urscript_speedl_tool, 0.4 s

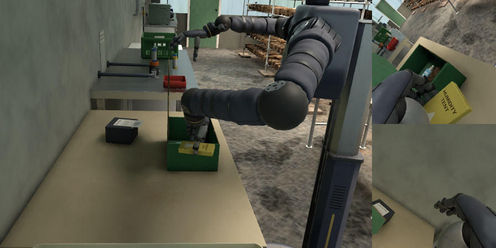R -2 252 1536, -41 91 -10, -90 -42 -9, 96, tips 15 -12 123, 21 106 124, 4 106 125, -13 107 122, -28 104 102. L 57 455 992, -8 99 12, -24 10 -97, 51, tips 16 -8 125, 21 -73 125, 4 -74 125, -13 -72 121, -28 -88 110. Base. Camera 1406, 1 36 93, 100 -4 0

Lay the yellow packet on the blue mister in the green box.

speedl(in_tool([0.000, 0.000, 0.000, 0.00, 0.00, 0.00]), a=5) # right
rq_move(0) # right
set_thumb([0.000, 0.000, 0.000]) # right
set_index([0.000, 0.000, 0.000]) # right
set_middle([0.000, 0.000, 0.000]) # right
set_ring([0.000, 0.000, 0.000]) # right
set_little([0.000, 0.000, 0.000]) # right
speedl(in_tool([-0.050, -0.232, -0.006, -0.07, 0.00, -0.24]), a=5) # left
rq_move(160) # left
set_thumb([-0.002, -0.002, 0.000]) # left
set_index([0.000, 0.000, 0.000]) # left
set_middle([0.000, 0.000, 0.000]) # left
set_ring([0.002, -0.002, 0.001]) # left
set_little([0.000, -0.002, -0.002]) # left
set_base([0.000, 0.000, 0.000])
